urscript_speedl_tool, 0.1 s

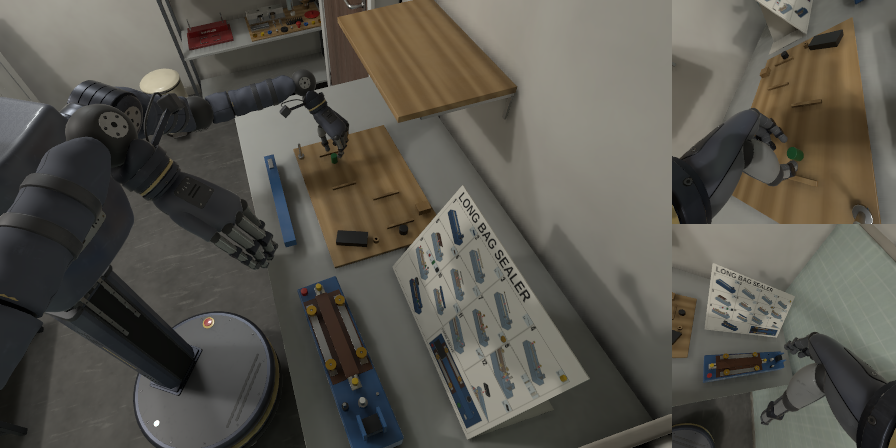R -192 493 348, 0 100 0, 95 0 -30, 96, tips 15 -12 123, 21 106 124, 4 106 125, -13 107 122, -28 104 102. L -77 876 933, 0 100 0, -77 0 64, 20, tips 15 -22 124, 15 -71 125, 6 -44 74, -10 -40 66, -22 -39 60. Camera 931, -6 80 60, 100 8 0

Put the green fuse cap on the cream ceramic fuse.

speedl(in_tool([0.000, 0.000, 0.000, 0.00, 0.00, 0.00]), a=5) # right
rq_move(0) # right
set_thumb([0.000, 0.000, 0.000]) # right
set_index([0.000, 0.000, 0.000]) # right
set_middle([0.000, 0.000, 0.000]) # right
set_ring([0.000, 0.000, 0.000]) # right
set_little([0.000, 0.000, 0.000]) # right
speedl(in_tool([0.002, 0.003, 0.048, 0.00, 0.00, 0.00]), a=5) # left
rq_move(204) # left
set_thumb([0.000, 0.000, 0.000]) # left
set_index([0.000, 0.000, 0.000]) # left
set_middle([0.000, 0.000, 0.000]) # left
set_ring([0.000, 0.000, 0.000]) # left
set_little([0.000, 0.000, 0.000]) # left
